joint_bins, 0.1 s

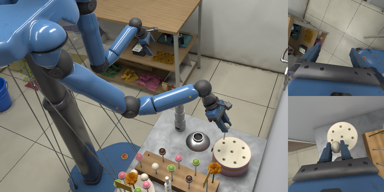R joints -12 31 73 -21 -79 -141, 711 -163 208, 47 -26 -84, -47 -88 0, 29. L joints 53 -8 121 6 -91 121, 323 499 162, 30 23 -93, -8 -96 -27, 94. Torso joints 803. Base. Camera 537 -994 1290, -14 68 -72, 99 9 -11

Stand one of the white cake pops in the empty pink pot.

128 128 122 128 134 130 75 128 128 128 128 128 128 255 128 128 128 128
